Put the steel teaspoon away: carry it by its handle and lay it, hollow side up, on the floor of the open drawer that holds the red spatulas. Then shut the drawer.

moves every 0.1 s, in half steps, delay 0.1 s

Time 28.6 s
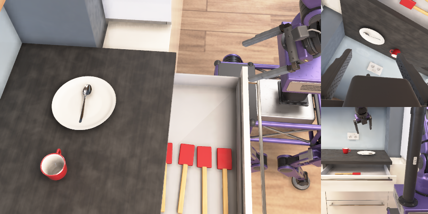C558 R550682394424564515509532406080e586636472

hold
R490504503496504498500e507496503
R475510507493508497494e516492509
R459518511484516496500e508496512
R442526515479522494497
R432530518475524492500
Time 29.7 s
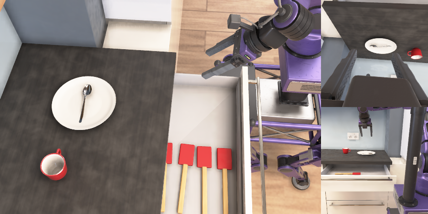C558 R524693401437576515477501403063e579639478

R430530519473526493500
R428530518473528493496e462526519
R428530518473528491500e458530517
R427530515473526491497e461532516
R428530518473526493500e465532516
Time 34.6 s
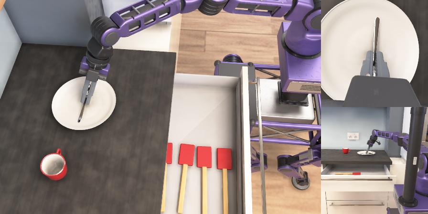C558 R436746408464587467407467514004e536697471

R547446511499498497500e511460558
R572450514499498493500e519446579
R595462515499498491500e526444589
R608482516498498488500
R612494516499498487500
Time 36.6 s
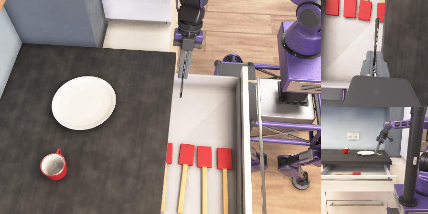C558 R513731419490592462401493511004e563667520

R565526494500500496500
R574546494
R563572493498498495500e501506509
R543592496e484520502
R519602497500500494500e470530494
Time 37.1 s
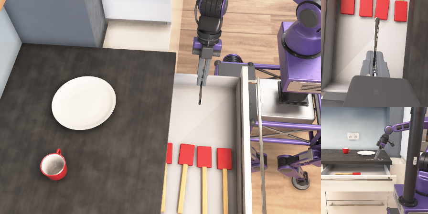C558 R529741418492592462401496510004e566665522

R508604497500500496500e464532487
R500604500e463534485
R502596501501500498500e467532484
R500580500e473526482
R498560499500500500500e480518485
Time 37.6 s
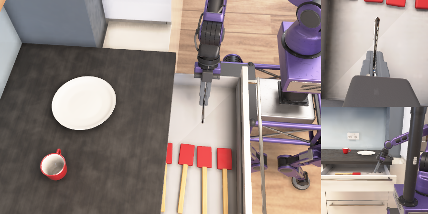C558 R531769417496592461400500510004e557674519

R499542502
R500530500
R500514500
R500506500500500500518
hold
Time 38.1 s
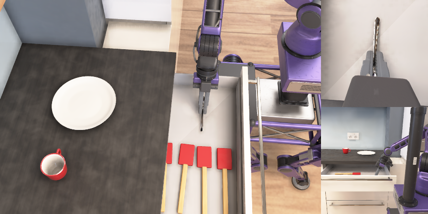C558 R531780417496592461400500510004e553677516

hold
hold
hold
hold
hold
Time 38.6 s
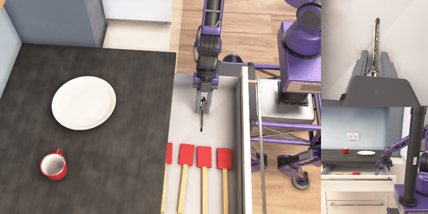C558 R531780417496592461400500510022e553677516

hold
hold
R500476500
R501450498
R512428487
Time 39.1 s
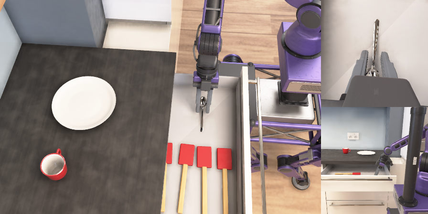C558 R531776417496592461400500510022e554677516

R526416474499500502495e526458495
R542416457500500504500e522452479
R554426442500500504492
R563438435501500503500
R568444435501500503500
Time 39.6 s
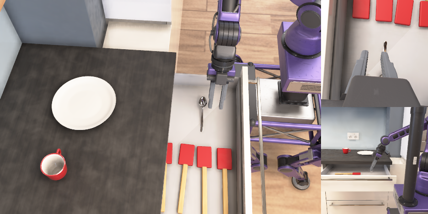C558 R541755407493592462401497510022e561664512

R577456434500500504494
R585470435500500504494e525450433
R592488440500498504500
R593500443498498504500
R596506444498500504500
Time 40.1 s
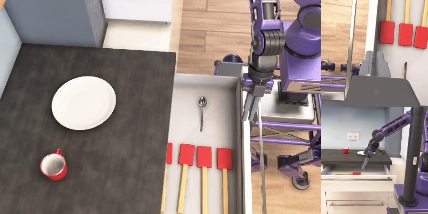C558 R563747389489592462401492510007e568649494

R593512447500500504500e543460410
R581530451500500504500e537472405
R563550457500500504503e531486403
R529566471500500504503e513502415
R499572487499500502497e489516433
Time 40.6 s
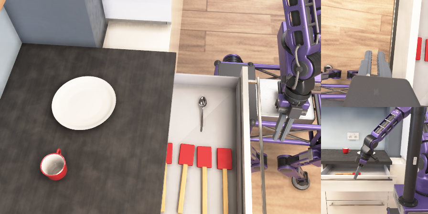C558 R584755376485592463401488510010e579640468

R476554496e477520462
R470532500
R478514502
hold
hold
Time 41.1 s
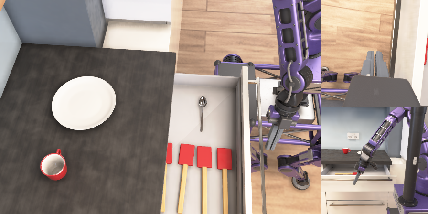C558 R579766376485591462401487510003e575644459

hold
R484498502
R469498502
R453500504501502503500
R438500505500506504500
R419500508500510504500
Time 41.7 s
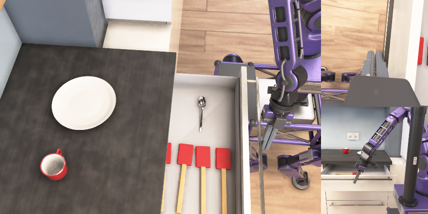C558 R574765376484591463401487510002e573645461

R408500508502510505500e475516520
R401500509501512507500e471518518
R397500508501512507500
R399500508501512507500
R401500509501512507500
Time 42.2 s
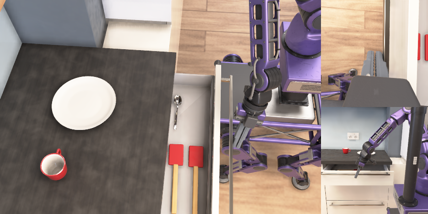C558 R551766378477591466403482519002e567649465

R403498510501512507500
R406498509502510505500e473524513
R416498509502510505500e476524512
R428498507500508504500
R439498507500506504500
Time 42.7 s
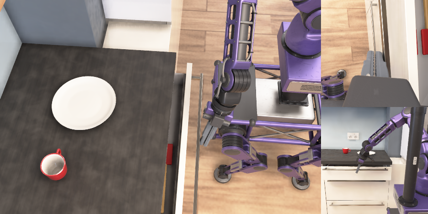C558 R526766381469590470407478528002e560655468

R445498508500506504500
R452496506500506504500
R461496506500506504500
R466496503
R472496504499504502500
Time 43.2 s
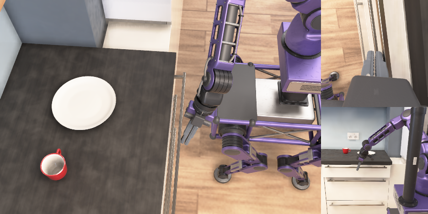C558 R512766382465589472409475532002e557658469

R477496504
R484498502
R494502500
hold
R500500500
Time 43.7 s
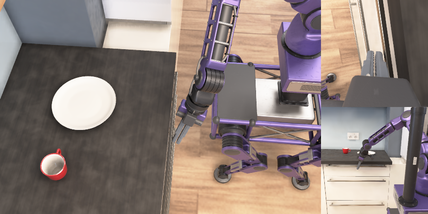C558 R507765383464589472410474534003e555660469

R500500500
R503498499500500500515
R519492497
R538484496500500500536e515480500
R558466496e530466501
R569456496500500500526e542456502
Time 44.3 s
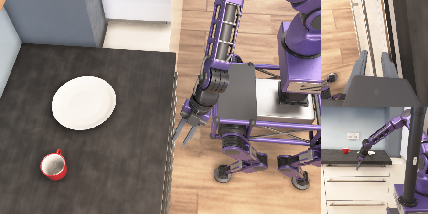C558 R511764382464589472410474534032e557657469

R568444493e548456504
R556442495500500500508
R541452495
R527468498
R513486499501500498500
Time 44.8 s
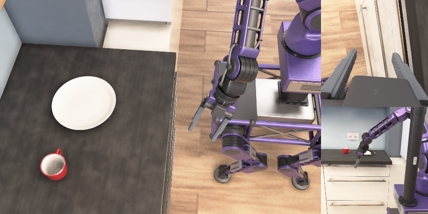C558 R527750381463589472410473534064e569646471

hold
R498500499
hold
hold
hold
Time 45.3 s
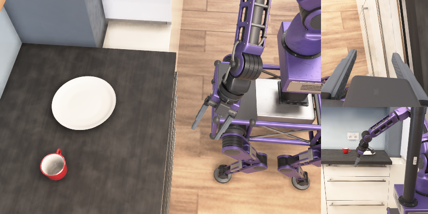C558 R528748381464589472410474534064e570645471

hold
hold
hold
hold
hold
